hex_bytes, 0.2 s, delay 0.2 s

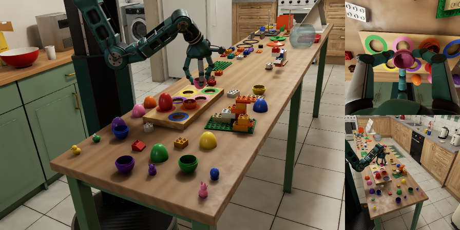R 76 384 1151, -1 100 0, -84 0 -54, 45, tips 0 -29 152, 29 17 152, -26 15 152. Base. Camera 487, -3 41 91, 100 8 0

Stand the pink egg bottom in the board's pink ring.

7FD7FF883800800800CC6800800800800800800800800800800800800
